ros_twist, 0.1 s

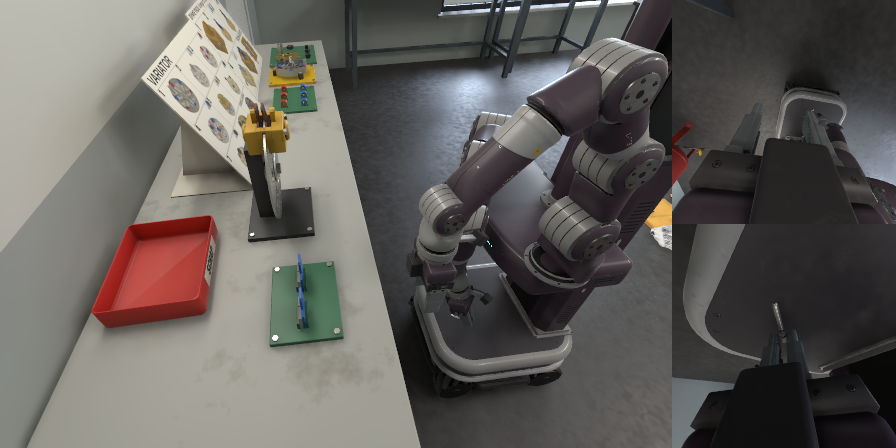R 109 56 282, -31 26 -91, -63 -78 0, 12. L 361 228 712, -1 0 -100, 0 -100 0, 56. Base. Camera 567 631 1303, -6 -73 -68, -99 12 -4

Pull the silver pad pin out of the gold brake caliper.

right_twist: {linear: {x: 0.017, y: -0.018, z: 0.131}, angular: {x: 0.00, y: 0.00, z: 0.00}}
right_gripper: {position: 0.000}
left_twist: {linear: {x: 0.000, y: 0.000, z: 0.000}, angular: {x: 0.00, y: 0.00, z: 0.00}}
left_gripper: {position: 0.056}
cmd_vel: {linear: {x: 0.000, y: 0.000}, angular: {z: 0.00}}
